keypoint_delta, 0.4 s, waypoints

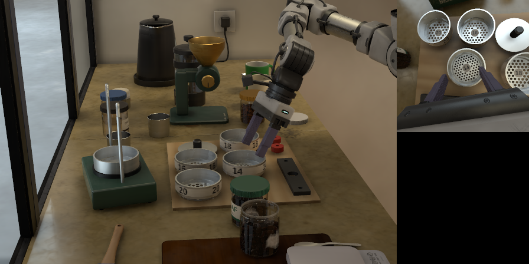R 121 545 1355, -44 89 -15, -32 0 95, 73. Base. Camera 620, -1 35 94, 100 2 0

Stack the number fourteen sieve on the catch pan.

R495502505504500469492500543 B500500500
